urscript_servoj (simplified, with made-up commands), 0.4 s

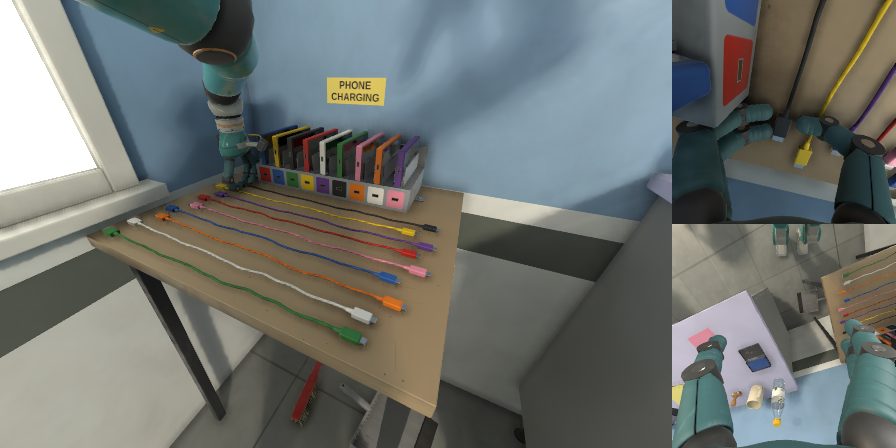R joints 117 52 -54 97 120 -115 -8, 360 -92 447, 0 0 -100, 0 100 0, 126, tips 0 -75 146, 12 74 147, -12 74 147. L joints 79 39 124 48 -86 -71 -41, 423 679 0, 4 7 -100, -84 -54 -7, 23, tips 0 21 129, 12 -19 131, -12 -19 131. Torso joints 477. Base. Head 46 31. Camera 170 64 254, 60 62 -52, 72 -70 0
right: servoj([2.0454, 0.9074, -0.9390, 1.6912, 2.0982, -2.0102, -0.1350])
right: rq_move(0)
right: set_thumb([0.000, -0.075, 0.146])
right: set_index([0.012, 0.074, 0.147])
right: set_middle([-0.012, 0.074, 0.147])
left: servoj([1.3761, 0.6829, 2.1557, 0.8321, -1.4993, -1.2331, -0.7197])
left: rq_move(209)
left: set_thumb([0.000, 0.021, 0.129])
left: set_index([0.012, -0.019, 0.131])
left: set_middle([-0.012, -0.019, 0.131])
set_torso([0.477])
set_base([0.000, 0.000, 0.0000])
set_head([0.8016, 0.5423])

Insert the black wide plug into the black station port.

right: servoj([2.0467, 0.9058, -0.9393, 1.6894, 2.0977, -2.0108, -0.1350])
left: servoj([1.3733, 0.6833, 2.1580, 0.8271, -1.4955, -1.2279, -0.7172])
left: rq_move(230)
left: set_thumb([0.000, 0.017, 0.129])
left: set_index([0.012, -0.011, 0.131])
left: set_middle([-0.012, -0.012, 0.131])
set_head([0.7992, 0.5408])
